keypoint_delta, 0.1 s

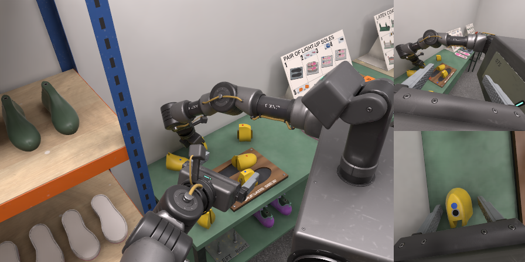R -74 994 1120, 28 93 25, 66 1 -75, 79. L 25 544 545, 47 33 82, 85 9 -53, 110. Base. Camera 1019, -5 62 78, 100 8 0

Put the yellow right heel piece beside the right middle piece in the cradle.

R500500501526500470475499529 L500500500 B500500500
